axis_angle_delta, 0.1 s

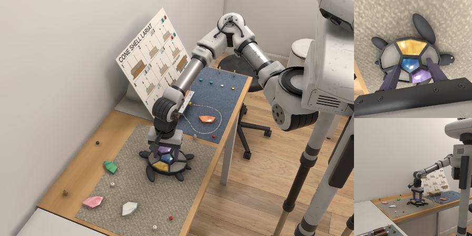R 621 41 31, 1 0 -100, 100 10 1, 63. Base. Camera 351 832 1040, 20 -69 -70, -96 -28 0

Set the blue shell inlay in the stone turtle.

position: -0.1 0.0 -0.1; rotation: -0.06 -0.90 0.43 0.1; gripper: 7.8
base: 0.0 0.0 0.0
